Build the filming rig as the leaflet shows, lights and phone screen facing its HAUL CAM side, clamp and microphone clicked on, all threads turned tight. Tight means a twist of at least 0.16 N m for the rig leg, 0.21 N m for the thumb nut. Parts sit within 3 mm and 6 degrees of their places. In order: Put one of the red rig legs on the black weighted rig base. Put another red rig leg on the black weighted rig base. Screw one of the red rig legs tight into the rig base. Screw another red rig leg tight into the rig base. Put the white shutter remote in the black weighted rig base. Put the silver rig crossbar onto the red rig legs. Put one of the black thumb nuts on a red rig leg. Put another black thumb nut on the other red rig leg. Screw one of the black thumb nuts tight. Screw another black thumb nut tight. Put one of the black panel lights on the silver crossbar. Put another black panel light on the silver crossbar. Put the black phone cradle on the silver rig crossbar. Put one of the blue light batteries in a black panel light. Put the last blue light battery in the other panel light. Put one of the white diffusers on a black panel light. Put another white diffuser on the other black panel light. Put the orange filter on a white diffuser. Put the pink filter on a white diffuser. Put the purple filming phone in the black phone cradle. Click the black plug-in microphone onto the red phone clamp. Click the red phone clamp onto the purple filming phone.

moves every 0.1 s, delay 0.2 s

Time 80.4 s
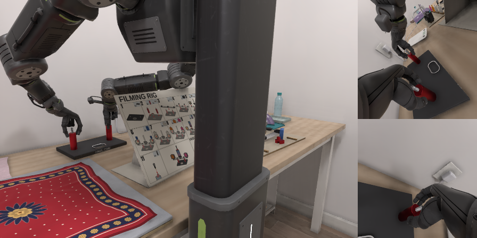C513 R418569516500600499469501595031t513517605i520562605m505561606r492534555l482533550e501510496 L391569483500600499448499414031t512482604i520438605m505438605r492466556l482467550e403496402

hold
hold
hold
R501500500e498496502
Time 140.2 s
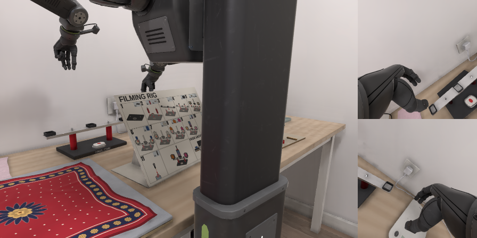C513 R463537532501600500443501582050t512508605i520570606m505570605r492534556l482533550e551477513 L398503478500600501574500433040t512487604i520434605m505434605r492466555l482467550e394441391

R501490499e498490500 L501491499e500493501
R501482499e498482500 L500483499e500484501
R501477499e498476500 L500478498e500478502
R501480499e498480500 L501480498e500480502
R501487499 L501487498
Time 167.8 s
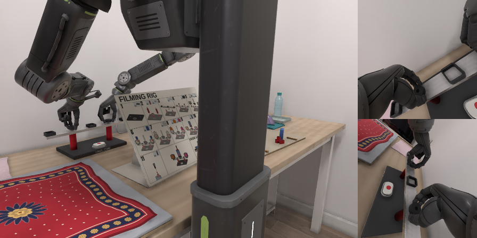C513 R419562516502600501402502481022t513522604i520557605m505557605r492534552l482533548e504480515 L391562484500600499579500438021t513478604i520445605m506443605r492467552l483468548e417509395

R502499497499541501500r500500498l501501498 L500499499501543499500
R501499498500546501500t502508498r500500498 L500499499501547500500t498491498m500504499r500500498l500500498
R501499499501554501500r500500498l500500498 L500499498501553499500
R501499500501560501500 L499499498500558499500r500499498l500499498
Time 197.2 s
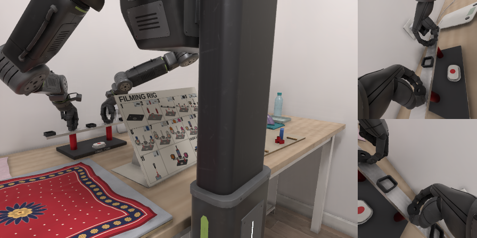C513 R419563517501600499430501571020t510522604i520555606m505554605r492533549l482533544e504490509 L391562484499600498491498400021t511478604i521444606m505443605r492467549l482466544e407500393

Rt500501500i500502500 Lt499501500i500499500m500499500
R500498498t501500499i500503500m500502500 Lt499501500i500498500m500498500
Rt502500500i500503500m500503500 Lt499502500i500498500m500498500
Rt502499500i500503500m500503500 Lt500502500i500497500m500497500
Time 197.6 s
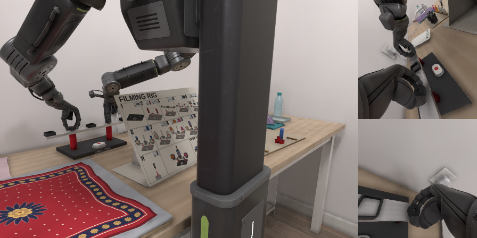C513 R418562517499600500468500595024t508520604i520556606m505555605r492533550l482533545e497492504 L391562483500600500448500415024t512479604i521443606m505442606r492467549l482466544e409497402

Rt503496500i500505500m500505500r500500501l500500501 Lt500503500i500497500m500496500
Rt503496500r500500503l500500503 Li500496500m500498500r500500502l500500501
Rt502498500i500502500 Lt501502500
Rt501500500m500501501r500501503l500500503 Li499499500r499499504l501502503
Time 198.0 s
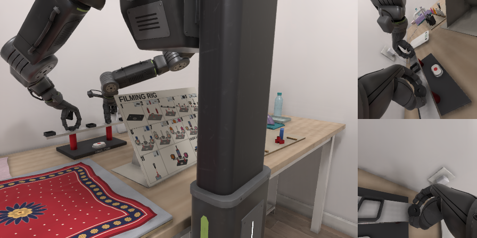C513 R418562516500600500469500595031t511517604i520561606m505560605r492533551l482533546e497492504 L391562483500600500447500415030t511482604i521439606m505438606r492467550l482465545e408496402

R502500499500492500500t501501500r500501503 L501499499500492501500
R501500499500471500500r500500502e515492515 L501500499500471501500r500499503l500501503
R501499500500451500500l500500501 L501500498500451501500r500500502
R501498499499437500500 L503500498501438500500
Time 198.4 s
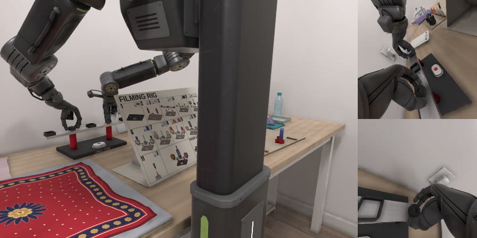C513 R418562516500600500465500594033t512516604i520562606m505562606r492534555l482533549e499492505 L391562483499600499451499413033t512483604i520437606m505438606r491466554l482467548e408497399

R502498499499434500500e522476525 L504498499502436500500l500500501
R502499499499439501500 L503497501503440500500
R502499499499445501500 L501497502503445501500
R501498500499452502500 L500498501502451501500
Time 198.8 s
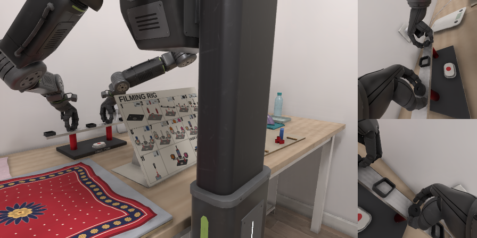C513 R418563516502600500414502551033t513516604i520562606m505562606r492533555l482533550e506485514 L391562483500600498515498401033t512483604i520438606m505438606r492466555l482467549e408503389

R500497502500458502500 L500498500501456501500
R499497503500463502500m500501500 L500499499501461501500
R498496502500465502500 L501499499500463501500
R500497499500460501500t500505500i500494500m500494500 L501500499500460501500t500495500i500507499m500506499
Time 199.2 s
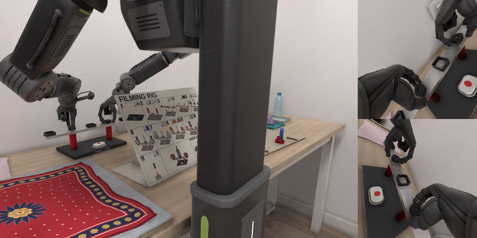C513 R419563516501600500400501499033t513516604i520562606m505562606r492533555l482533550e504478515 L391562483501600500564499423033t512483604i520438606m505438606r492466555l482467550e416509391

R501498499500449500500m500495500 L501500500499449501500
R502499498499449501500i500494500m500494500 L501499500499449501500i500506500m500505500e534503542
R501499496498463502500t500504500i500498499m500495499 L502499499499463501500t500496500i500499500
R501499496499491502500 L502499498499491501500t501498500i500501500m500501500
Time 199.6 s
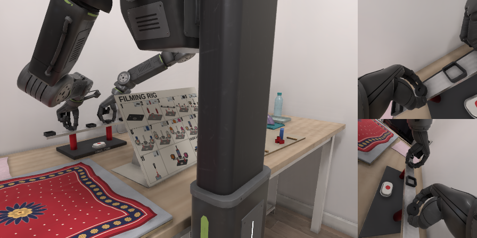C513 R418562517501600501415502447024t513521604i520559606m505557606r492533555l482533550e499486509 L391562484501600500595500470024t512479604i520443605m505442605r492466555l482467550e424512400

R502499498501524500500t500501500i499497500m500499500 L502499497499524501500t502493498i499503499m500503498r500500498l501500499
R502498498501544499500t501505499i499495500m500498500r500501499 L501499497500545500500t502495499l501500498
R502498498500549500500t501509498i499493499m500497499r500500497l501500498 L501499498500549500500t500495499r500500497
R501498497500544502500m500496498 L501499498500545500500t498494499i500505499l500500498
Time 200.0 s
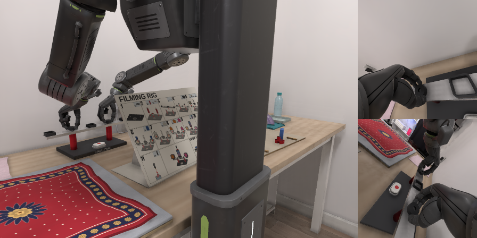C513 R418563517501600500415501448022t512521605i520558606m505555605r492533555l482533550e501486510 L391562484500600499595500469023t513478604i520442605m505442605r492466554l482467549e425513399

R502498497499539502500t502509498i499493498m500495498r500500498 L501499499501540500500m500504499r500500498l500500498
R502498496499539501500r500500498l500500498 L501499499501540500500r500500498
R501498496499542501500r500500498 L501499499501543499500r500500498l501499498
R500498496500546501500r500500498l500500498 L501499498500547499500r500500498
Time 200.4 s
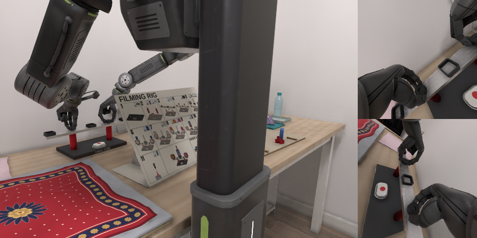C513 R419563517501600500400501496020t512522604i520556606m505554605r492534552l483533548e505479516 L391562484499600499568500426022t513477604i520443605m505442605r492466552l482467546e418511391

R500498498501553502500 L501499498500553499500
R500498498501561502500t505509498r499500498l500501498 L501499498500560499500t500494498r500499498l500500498
R500498498501567501500 L500499498500565499500
R500498498501569501500t505509498i499495499e466519470 L499499498501568499500t501495499i499503499
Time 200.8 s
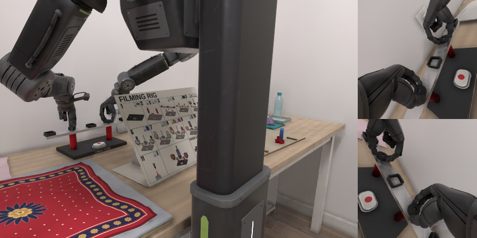C513 R419563517501600499412501547020t510522604i520556606m505554605r492533550l482533546e506486513 L392562484500600498520498402022t511477604i520443605m505442605r492466550l483466545e409504389

R500498498501555500500t502504500i500498500m500498500 L500498499502554499500t500498500i500501500m500502500l500500501
Rt501501500i500501500m500501500r501500501l500499501 Lt499500500i501500500m500500501r500501501
R500498498501499500500t502500500i500502500m500502500 L501498499501498499500t499501500i500499500m500499500
R500499497500467500500t504499500i500503500m500502500 L501499499500467500500t499502500i500498500m500498500
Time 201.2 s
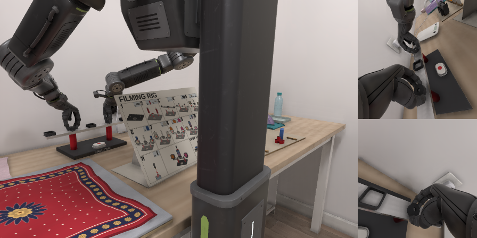C513 R419562517499600499462500593021t507521604i520555606m505554606r492533549l482534544e498491505 L391562483499600499453498412022t512477604i520443605m505442605r492465548l482466544e408497400

R501499498500445500500t504499500i500504500m500502500e526483525 L502499499500445500500t499502500i499498500m500497499
R502499499500435500500t503497500i500505500m500504500 L503499499501435500500t500504500i500497500m500497500
R502499499500436500500t503496500i500505500m500506500r499500503l501500501 L502498500502437500500t500503500i499498500
R502499499499443500500t502498500i500503500l501499502 L502497501503443501500i500499500m500499500
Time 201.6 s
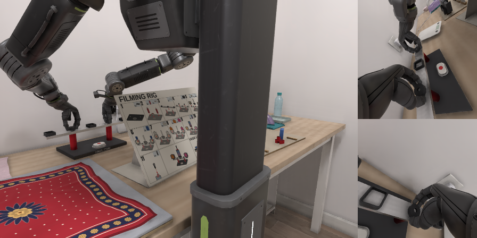C513 R418562516500600500433500575027t510518604i520559606m505557606r492533550l482533545e504487511 L391562483499600497486497401028t511480604i520440606m505438605r492466549l482466544e407501391

R502499499499449500500i500501500 L501497501503449501500t500501500i500499500m500501500r500500501l500500501
R501498500499455501500r500500502 L500498501502455501500t501501500m500501500r500500503
R500497502500461502500l500500501 L500499500501460501500t501501500r500500503l500500501
R499496503500466502500r500500502l500500501 L500499499500463501500l500500501
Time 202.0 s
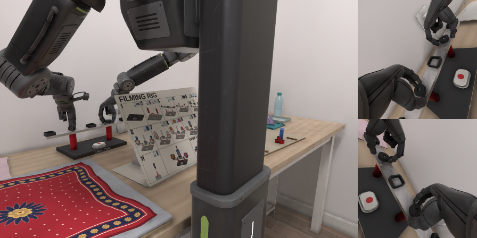C513 R419563516502600500402502518034t512516604i520562606m505562605r492533553l482532547e505479516 L392562483501600499548499412032t511482604i520438605m505438605r492466550l482466545e413508389

R499496501500467501500l500500501 L501499499500465501500r500500502l500500501
R500498500500461500500t501505500i500494500m500495500r500501502l500501502 L501500499499460501500t500496500i500506500m501505500r500500503l500501504
R501499499500449500500r500501501 L501500499499450501500
R502499498499450501500t501505500i500494500m500494500 L502500499499451501500t500496500i500506500m500505500
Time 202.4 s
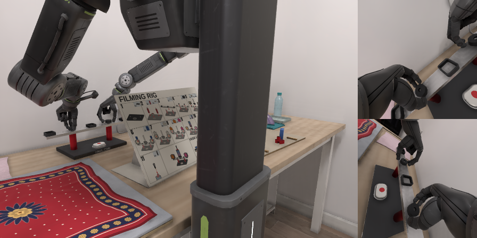C513 R418562517501600500402501479033t512516604i520562606m505562605r492533555l482532548e504482514 L391562484500600501580500440032t512483604i520438606m505438605r492467553l482466546e420511394

R502499496498464502500t500504500i500499500m500495500 L502499499499465501500t500496501i500501500m500505500e523500531
R502499497499494502500t500504500 L502499498499494501500t500499500m500501499
R501499498501527500500t500501500i499496499m500499499 L502499498499527500500t501497499i499504499m500502499
R502499498501546500500t501505499i499494499m500498499r500500499l500500499 L502500498499546500500t502493498i499507499m500505498r500500498l501499498
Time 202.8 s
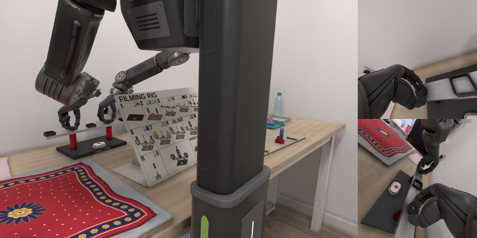C513 R418562517500600499424500436023t513522605i520558606m505555606r492534556l482533550e496487506 L391562484500600500599500483024t512479605i521443606m505443606r492467555l482467550e428512404

R501498497500549500500t501508498i499493499m500495498r500500497l500500498 L501500498500549500500t501493498i499507498m500506498
R502498497500544502500t503508498 L501499498500544500500t499492498i499507498m500506498r500500497
R502498497499539502500t505508498r500500498l501500498 L501499499501540500500l500500498
R502499497499539501500t507509498r500500498l501501498e504493504 L502499499500541499500r500500498
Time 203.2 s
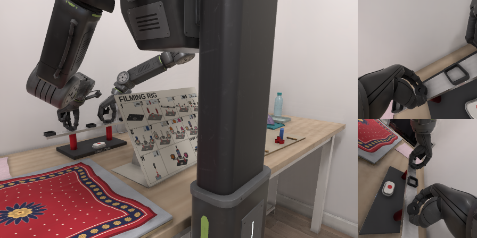C513 R418563517502600501403502475021t509522604i521556606m505555605r492534554l482533548e505482514 L391562484499600499582500442022t514478604i520443606m506443605r492466554l482466548e421512394

R502499495499542501500i499494498m500498499r500500498 L502499498500544499500r500500498l500500498
R501498496500547501500 L502499498500547499500i499506499r500500498l500500498
R500498498501554502500t507508498m500496499r500500498l500500498e501528487 L502499498500554499500
R500498499501562501500 L501500498500560499500t498493499r500500498l500499498
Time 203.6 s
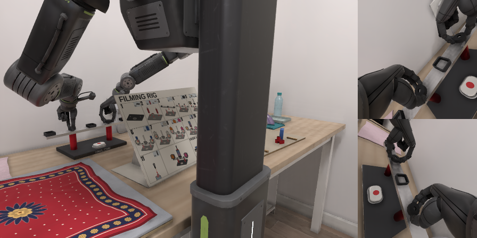C513 R419563517502600499402502520020t510523604i521556606m505555605r492534551l483534546e507482515 L391562484499600499546499411021t513478604i520444605m505443605r492467551l482466546e413508389

R499498499501567501500e475522475 L500499498500566499500
R499498498501569501500t508507499i498496499r500500498l500500499 L500499498501567499500t498494499i500505499m500505499
R500498497502553500500t505503500i499499500m500499500r500500499 L501498499502553498500t498498499i500503499m500502499
Rt502500500i501501500m500504501r500500501l500500501e477505483 Lt498500500i500501500m500499500r500500501l500501501
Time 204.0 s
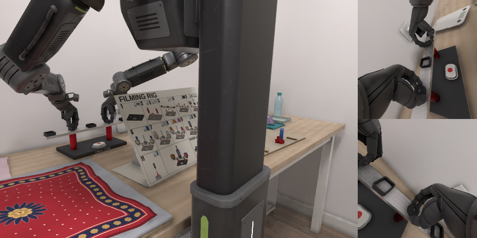C513 R419563517500600498437502578019t507522604i521555605m505553605r492534550l482534545e502490509 L391562484499600497481497402021t515477604i520443606m505443605r492467549l482466544e408499395

R498498495t504498500i501503500m500505501l500500501 Lt499501500i499500500m501498501
Rt505497501i501503500m500504500 Lt499501500i500498500m501498500
Rt503498500i500503500m500504500 Lt499502500i500497500m500497500
Rt501496500i500505500m500506500 Lt500503500i500496500m500496500
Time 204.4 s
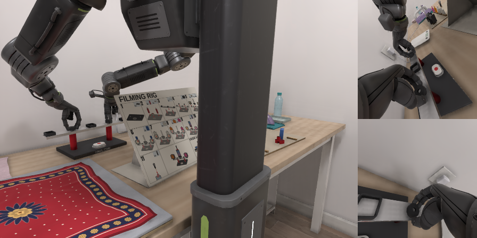C513 R419562516500600500468500595023t507520604i521556605m505556605r492534550l482534545e497491505 L391562484500600500448500415024t514479605i520443606m505442606r492467549l482466544e409497402

Rt503496500r500500502l500500501 Lm500497500
Rt503498501i499503500r500499502l500500502 Lt499502500i500497500r500500502l500500501
Rt503500501r500500502l500500503 Ll500501503
R501499499500499500500r500500502 L501499499500499500500t499501500i500500499r500499504
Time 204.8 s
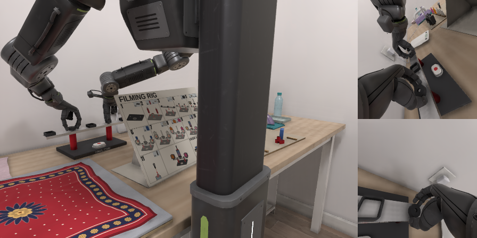C513 R418562516500600500469500595033t510516604i521562605m505562605r492533552l482534546e497491504 L391562483500600500447500415032t514482605i520438606m505437606r492467550l482466545e409497402

R501499500500483501500 L501499499500483501500m500501500l501501502
R501499500500462501500t501500500r500500502l500500501 L501499499500462501500r499499503l501500501
R502499500500444500500r500500502l500499502 L502499498500444501500r499500502l500499502
R502499499500435500500e525479525 L503498499501436500500l500500502
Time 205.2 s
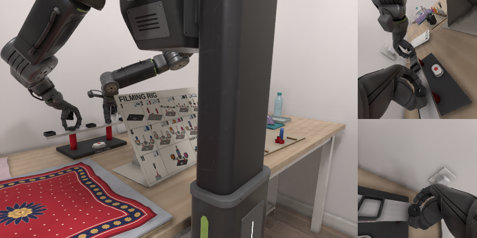C513 R418562517500600500460500592033t512517605i520562605m505563605r492533553l482534548e500490507 L391562483499600499455499411032t513483605i520438605m505438606r492466554l482468548e408498397

R502499498500436500500 L503498500502438500500
R502499499499441501500 L502498501503442500500l500500501
R502498500499450501500t500504500i500497500m500496500 L501498501503449501500t500497500i500502501m500504500
R500497501499467502500t500505500i500496500m500495500e491476506 L500498500502465501500t500495500i500508501m500506500
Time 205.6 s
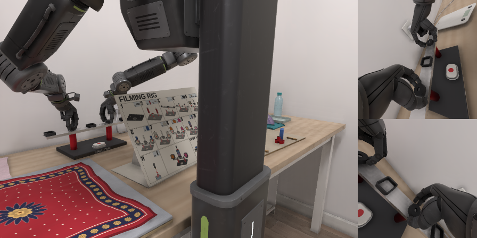C513 R418563516502600500411501545033t513517605i520562605m505563605r492533555l482533550e506483514 L392562483500600498522498402032t513483605i520438605m505438606r491466555l482468550e410504389

Rt500505500i500495500m500495500 Li500505500m500501499
Rt500505500i500496500m500495500 Lt500496500i500506499
R501498499500499501500t500500499i500496500m500495500 Lt499500500i500503499m500501499
Rt500507499m500497499 Lt501489497i499509498m500508498r500500499l501500499
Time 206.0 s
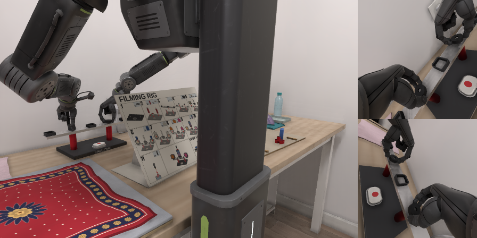C513 R418562517500600500401500510025t513520605i520558605m505557605r492533555l482533550e504478516 L391562484501600500556500417025t513479605i520442606m505441605r491466555l482467550e414508389

R501499498500502500500t501519495i499492498m500493497r500501498l501500498 L501499499500503501500t502480493i498513496m500512496r500500497l501500498
R502499498500511500500t503530489i498488496m499488494r500500497 L501499499500511501500t502482494m500509497
R501499498500521500500t503531487i498486495m499487494l501500498 L501499499500521500500t502480493i498513496m499510497l501500498
R501499498500528500500t503532487i498484495m499486494r500500498l500500498 L501499499500528500500t502479493i498514496r500500498l501500498
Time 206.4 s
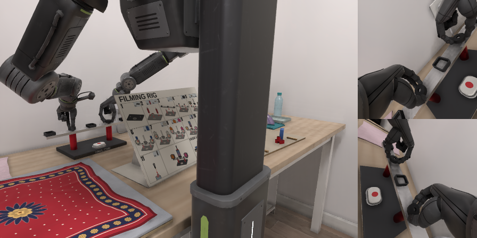C513 R418562517500600500401500511021t513522605i520556605m505555605r492534554l482533549e505478516 L391562484500600500555500417021t513477604i521443606m505443604r491466554l482467549e414508389

R500498499500532500500t505531487r500500498l500500498 L501498499500532500500r500500498
R500498499501533501500r500500498l500500498 L501499499500532500500t501476491i497516495m501510496r500500498l500500498
R500498500501531501500t509529488i497487495r500500498l500501498e494513491 L502498499500530500500t499474489i497518494m501512495r500500498l500500498
R501498500501522501500t512526490i497490496m500488495r500500498 L502498499501521499500t497474489i497519494r500500498
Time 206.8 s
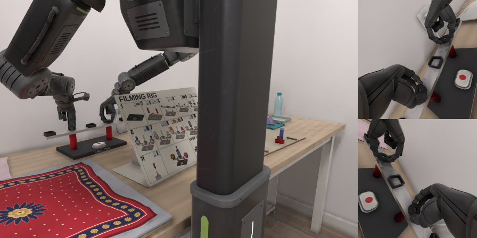C513 R418562516500600499408501540018t507523604i521554605m504554605r492534551l482533547e507484514 L391562483499600500528500404019t516476604i521443606m503444605r491466551l483467546e409503388

Rt514522492i498492497m500490496r499500498l500501498 L503498499501512499500t495474489i497520493r500499498l500499498
Rt515520494i498494498m500491497r499501498 Lt494475489r500499498
Rt515519494m500492497 L503498500500502500500
Rt515518494r500501499l500501499
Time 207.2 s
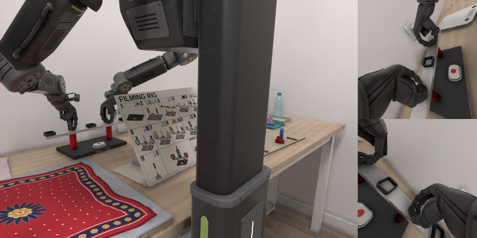C513 R418563516499600500420500560018t505523604i520553605m505555605r492534549l482534544e506486513 L391562483500600500506501400018t519475604i521443606m503445605r492466549l482467544e407501389

Rt513517495 Lt495476490i496519494r500499499
Rt507508499i499497499m500496499 Lt496488496i498509498m501505498
Rt499500500i501500500m500501500l500499501 Lt500499500i501500500m500499500r500500501
R501498499500500500500t500499500i500501500 L504499499t500501500i501499500r500501501
R501499499t500499500i500502500m500502500 L503499499499500500500t499501500i500498500m500498500
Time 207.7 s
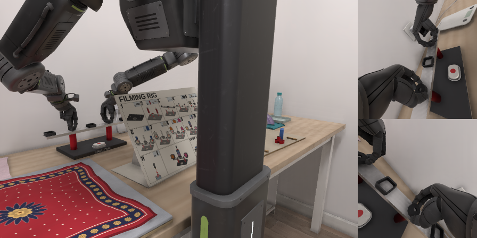C513 R418562516499600500420500560021t506522604i520555605m505555605r492535547l482535543e506486513 L391562483500600500506500400020t519476604i521442606m503445605r492465548l482466543e407501389

R501499499500489500500t501499500i500502500m500502500 L503499499499489500500t499501500i500498500m500497500
R501500499500473500500t501497500i500503500m500503500 L503499500499473500500t499503500i500497500m500496500
R502500499500460500500t504494500i500505500m500505500r500498502l501499502 L503499500500460500500t497506500i499496499m501493500r500500502l500501502
R502499499500457500500t505495500r500499505l501498502 L502498500501456500500t496505500i499498499m501494500r500502503l500501504
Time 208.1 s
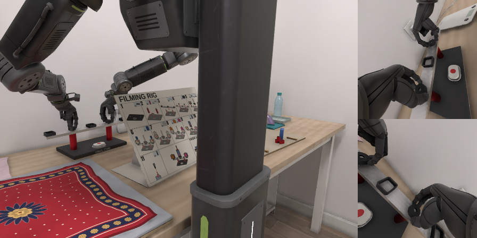C513 R418562516500600500414500551026t506519604i521557605m505558605r492535548l481534544e507485513 L391562483500600499515499401025t519478604i522439606m503441605r492466549l482466543e408502389

R502498500500459500500t506504500i499499500m500498500r500500507l501499506 L501498500501458501500t495499500i499505499m503500500r500500507l500501506
R501498501500471501500t504507500i499496500m500495500e485476503 L499499500501469501500t496496500m502509500r500500505
Rt502506500m500495500 L500500500m501510500
Rt501504500i500496500m500500499r500500501 L500501500t499496500i499500500m500504500
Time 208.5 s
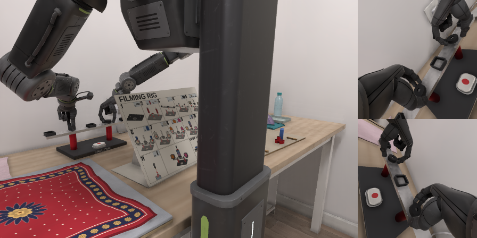C513 R419563516501600500400501508026t512520604i520559605m505559606r492534554l482532549e504478516 L392562484501600500557499418027t514480604i520441605m505440605r492466555l482468549e414508390

Rt500499500i500498500 Lt500498500i499501500
Rt500511497i499496499m500494498l500500499 Lt502484495i499508498m500508497r500500499l500499499
Rt502525492i498489497m500487496r500500498l500500498 Lt503471488i498515496m499515494r500500497l501500498
R501499499500502500500t502526490i498488496m500487495 L500500499500502500500t504468485i498517494m499518492l501500498
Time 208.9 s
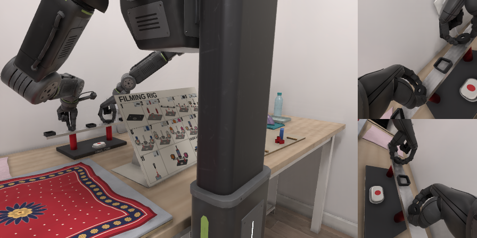C513 R419563516500600500400500503023t513521604i520557605m505557604r492534555l482533550e503476516 L392562484500600500562500422022t513477604i520443605m505442605r492466555l482467550e415509390

R501499499500505500500t502526490i499487496m500487495r500500497l501500498 L500499499500506500500t502477491i499512497m499513495r500500498l501500498
R501499499500508500500t502528489i499486496m499486495l501500498 L500499499500508500500i499511497r500500498l501500498
R501499499500510500500t503531487i498485495m499484494r500500498 L500499499500510500500r500500498l500500498
R501499499500510500500t503532486m499483493r500500498l500500498 L500499499500510500500t500478491r500500498l500500498
